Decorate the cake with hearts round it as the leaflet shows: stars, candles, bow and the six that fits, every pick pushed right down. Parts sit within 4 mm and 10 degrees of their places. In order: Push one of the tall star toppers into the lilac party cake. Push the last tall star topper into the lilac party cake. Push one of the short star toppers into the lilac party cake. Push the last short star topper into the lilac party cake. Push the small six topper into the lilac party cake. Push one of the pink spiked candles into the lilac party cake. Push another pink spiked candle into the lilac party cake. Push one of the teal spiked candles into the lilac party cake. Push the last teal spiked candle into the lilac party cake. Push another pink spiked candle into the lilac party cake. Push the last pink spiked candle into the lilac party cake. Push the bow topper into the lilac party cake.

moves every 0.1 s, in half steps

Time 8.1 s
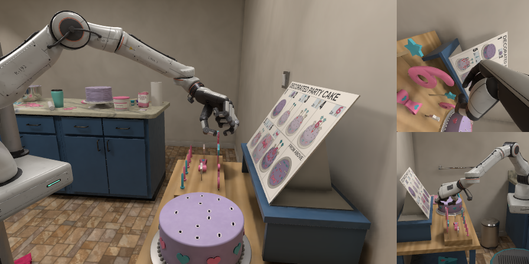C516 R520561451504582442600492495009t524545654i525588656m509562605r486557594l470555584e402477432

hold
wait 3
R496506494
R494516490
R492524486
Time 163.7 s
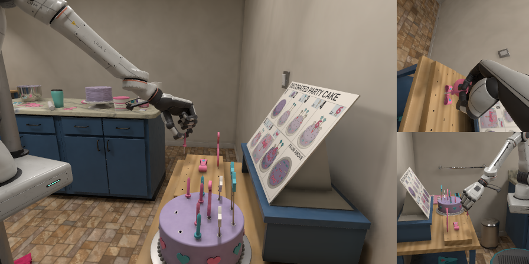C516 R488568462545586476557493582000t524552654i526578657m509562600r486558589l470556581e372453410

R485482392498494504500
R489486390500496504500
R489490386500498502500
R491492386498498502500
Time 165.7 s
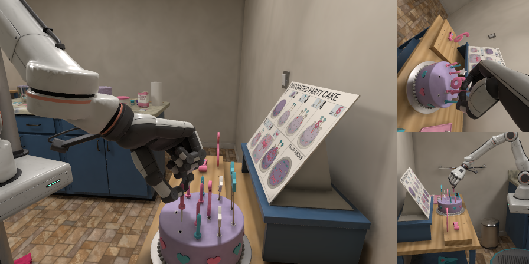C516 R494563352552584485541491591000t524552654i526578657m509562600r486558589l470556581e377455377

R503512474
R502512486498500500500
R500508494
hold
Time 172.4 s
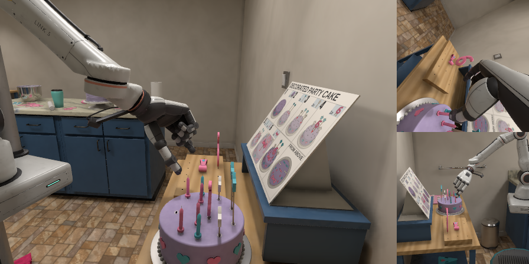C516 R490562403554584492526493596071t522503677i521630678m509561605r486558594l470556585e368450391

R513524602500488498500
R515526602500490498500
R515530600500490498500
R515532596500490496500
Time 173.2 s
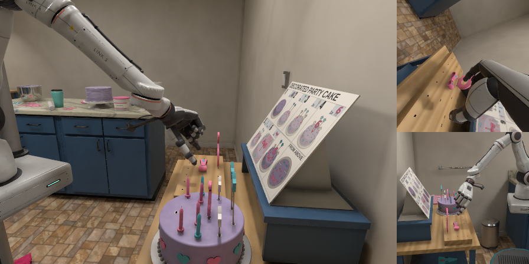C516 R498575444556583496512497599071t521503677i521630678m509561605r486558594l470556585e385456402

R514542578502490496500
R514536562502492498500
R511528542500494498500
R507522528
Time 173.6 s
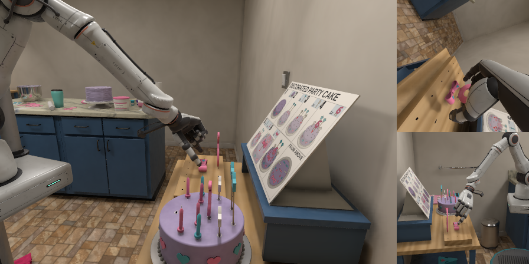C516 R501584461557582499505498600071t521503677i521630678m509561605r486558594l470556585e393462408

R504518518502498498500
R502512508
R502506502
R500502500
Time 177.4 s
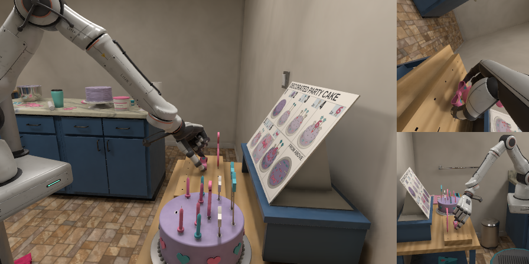C516 R505591463558581499505498600055t521513677i521617678m509562595r486558585l470558577e399466411

R498462498
R498458498
R494454492
R487452472
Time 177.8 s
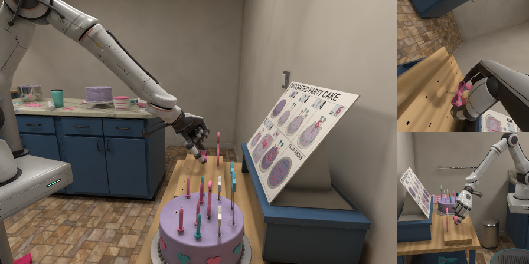C516 R504582462558581499505498600055t521513677i521617678m509563594r486558584l469558576e394462409

R481448450
R472448427
R468450411
R465458403
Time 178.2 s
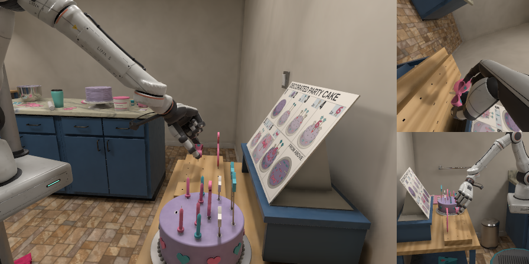C516 R498571446559581499505497600055t521513677i521617678m509563594r486558584l469558576e384456402

R467462399498502502500
R469468399
R469472395
R471476389
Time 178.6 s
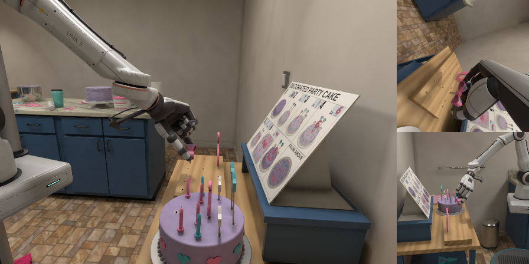C516 R492565426559581499505498600055t521513677i521617678m509563594r486558584l469558576e373452395

R475482391
R477488389
R479490389500502502500
R483496388
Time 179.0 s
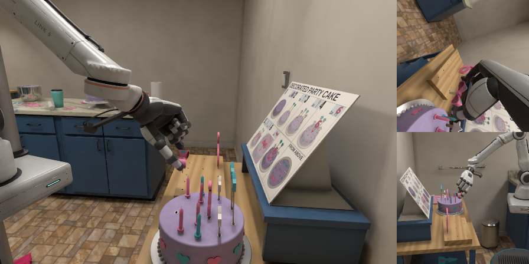C516 R486562400559581499506497600055t521513677i521617678m509563594r486558584l469558576e369451390

R487502388
R489510392
R491514400
R494518418
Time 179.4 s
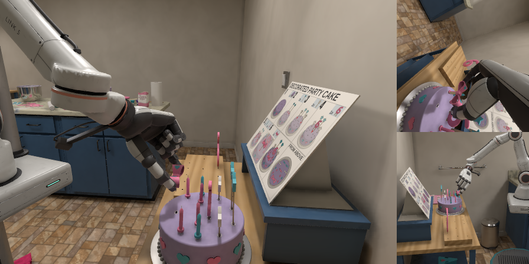C516 R484564377559581499506497600055t521513677i521617678m509563594r486558584l469558576e373452383

R496518442
R497520464
R497518476
R498512490
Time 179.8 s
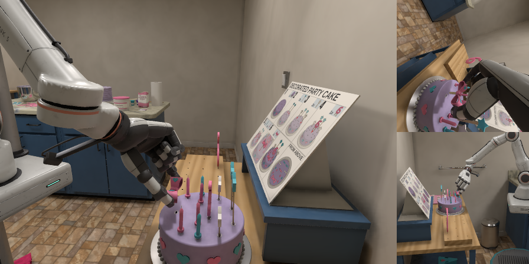C516 R484568370558581499506497600055t521513677i521617678m509563594r486558584l469558576e376454379

R498508496
R498504498
hold
R498498500
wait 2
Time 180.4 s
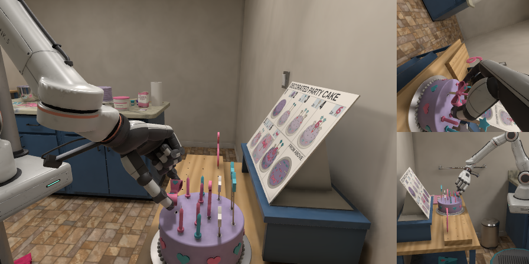C516 R484569370558581498506498600055t521513677i521617678m509563594r486558584l469558576e377455379

hold
hold
hold
R498498502
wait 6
R500500496498500500500
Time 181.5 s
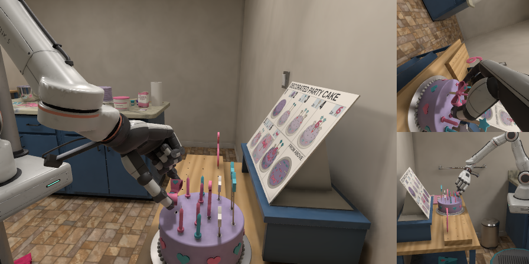C516 R484569370558581498506498600055t521513677i521617678m509563594r486558584l469558576e377455379

R500502494496498500500
R500506494494496500500
R500506494
R502506496496498500500
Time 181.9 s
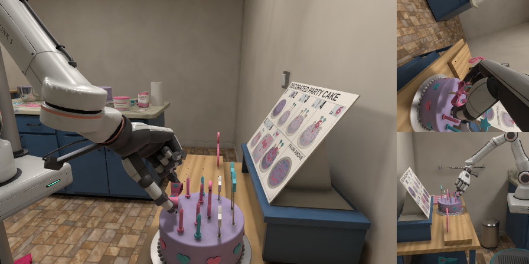C516 R485570368558581496504501600055t521513677i521617678m509563594r486558584l469558576e378455378

R504504500498500500500
R504504504t499505500i501495500r500501499
R504504504
R502502504
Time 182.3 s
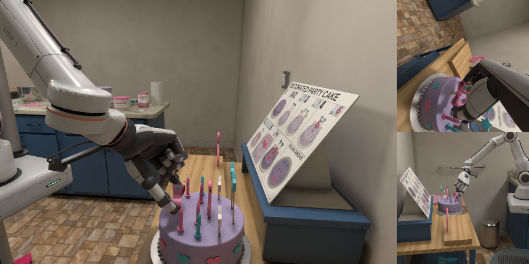C516 R486572369558582496504502600055t521513677i522617678m509563594r486559584l469558576e379456378

R502502502
R498504500
R496506500
R496504500
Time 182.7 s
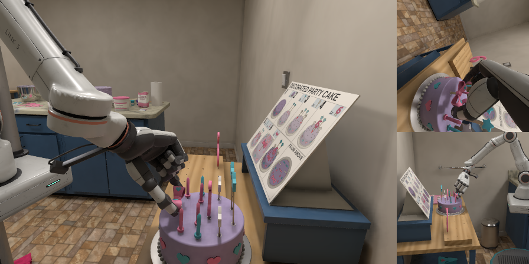C516 R486573369558582496504502600055t520513677i522617678m509563594r486559584l469558576e380456378

R496500500
hold
hold
hold
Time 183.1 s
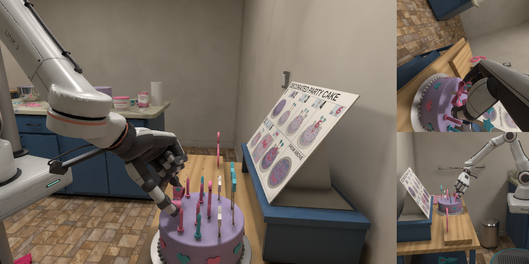C516 R486573369558582496504502600055t520513677i522617678m509563594r486559584l469558576e380456378

R498504498502502498500t501505500
R498510498504504496500
R498514500
R498516500
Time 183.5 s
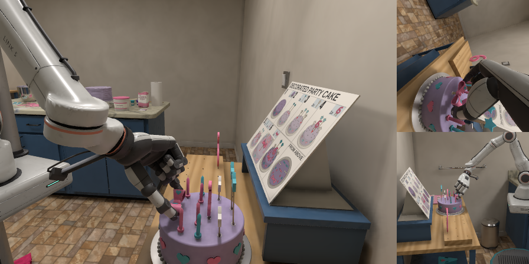C516 R486576369559581496506500600055t521513677i522617678m509563594r486559584l469558576e381456377

R496516502
R496514500
R498510500
R498506500t501504500i500496500
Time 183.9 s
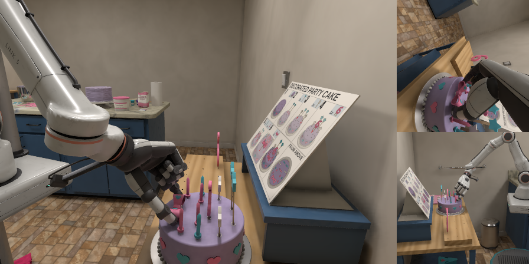C516 R486579369559581496506500600055t521513677i522617678m509563594r486559584l469558576e382457376

R498504500t500501500i500499500
Rt500499500i500501500
R498502500t500499500i500501500
Rt500498500i500502500
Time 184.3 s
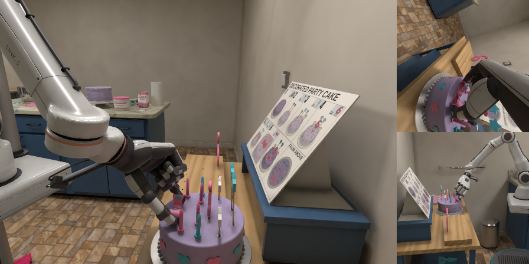C516 R486579369559581496506500600057t520511677i522618678m509563594r486559584l469558576e383458376

Rt500497500i500503500
Rt500494500i500507500m500500502r500500502l500499501
Rt501495500i500507500m500499506r500498504l501498504
Ri500505500m500499508r500497505l501498506
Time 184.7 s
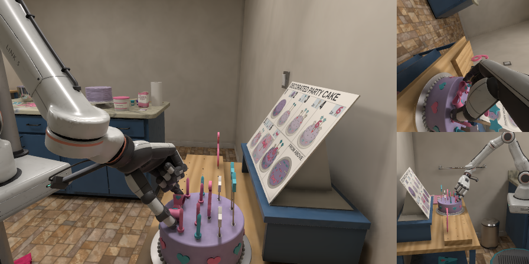C516 R486579369559581496506500600066t521506677i521625678m509562599r486558587l470556579e383458376

Rm500500507r500498505l501499506
R498496500m500500504l500500502
R496494500m500500502r500500503l500500502
R494490498m500500501l500500502
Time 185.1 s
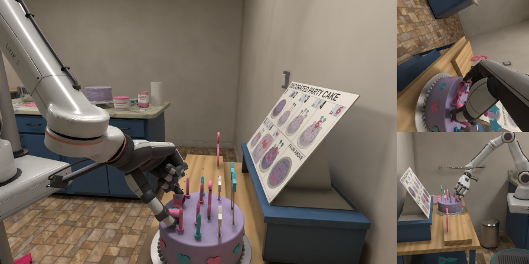C516 R486579369559581496506500600067t521505677i521626678m509562604r486556592l469556583e383457376

R492480496m500500501r500501502
R488466496r500501502
R480450497
R472436499
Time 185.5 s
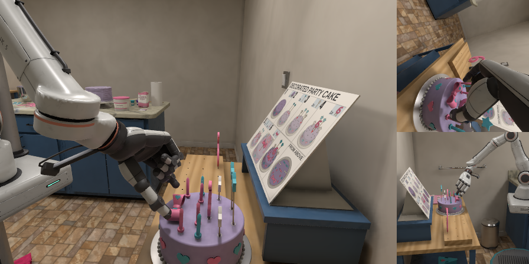C516 R483570368559580496506500600067t521505677i521626678m509562605r486557594l469556585e377455378

R462420501
R456416505
R458424507
R466438507
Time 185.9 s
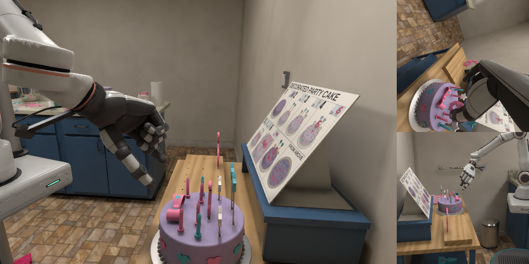C516 R474553369560580496506500600067t521505677i521626678m509562605r486557594l469556585e363450386

R474452505t500501500
R482468502
R492484500
hold
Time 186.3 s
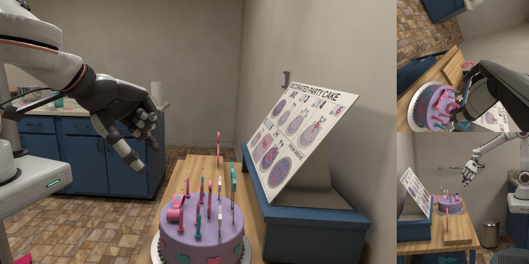C516 R471548370559580496506500600067t521506677i521626678m509562605r486557594l469556585e357449389

R500500500
hold
hold
hold
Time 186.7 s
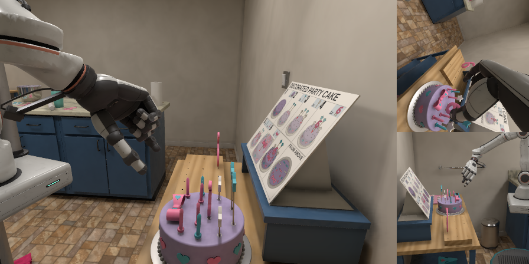C516 R471548370559581496506500600067t521506677i521626678m509562605r486557594l469556585e358449389

hold
hold
hold
hold
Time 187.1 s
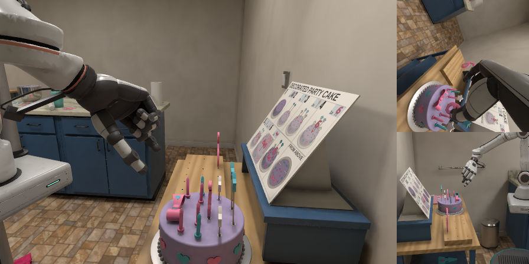C516 R471548370559581496506500600067t521506677i521626678m509562605r486557594l469556585e358449389

done
